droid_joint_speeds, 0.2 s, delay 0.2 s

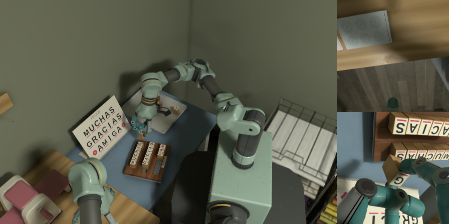R joints 80 61 -65 122 -118 107 139, 428 -238 108, 12 28 -95, 36 88 31, 28, tips 0 27 106, 18 9 147, -17 8 146. L joints 126 46 -100 111 -102 120 -67, 411 226 248, 0 0 -100, 0 -100 0, 142, tips 0 82 147, 71 -41 147, -71 -41 147. Torso joints 256. Base. Camera 119 580 1161, 16 -66 -73, -97 -23 0

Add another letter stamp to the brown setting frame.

[-0.01, -0.49, -0.08, 0.08, -0.06, 0.00, 0.03, 0.91, 0.000, 0.000, 0.000, 0.000, 0.000, 0.000, 0.000, 0.000, 0.000, 0.00, 0.00, 0.00, 0.00, 0.00, 0.00, 0.00, 0.00, 0.000, 0.000, 0.000, 0.000, 0.000, 0.000, 0.000, 0.000, 0.000, 0.000, 0.000, 0.000, 0.00]
